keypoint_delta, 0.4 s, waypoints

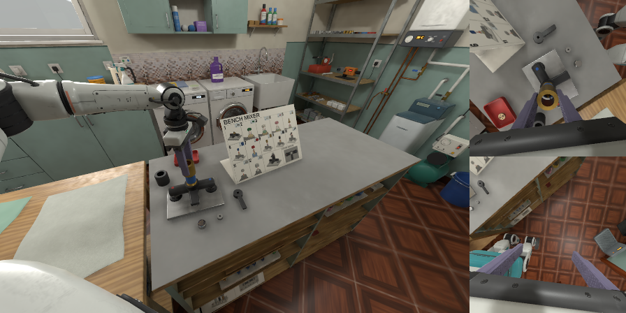R 391 122 -9, 0 100 0, 92 0 -38, 128. L -175 392 438, 0 100 0, -6 0 -100, 48. Base. Head 22 38. Camera 553, 0 61 79, 100 0 0

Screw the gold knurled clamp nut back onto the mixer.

R500500500 L500509499500499511499499489 B500500500 E499500
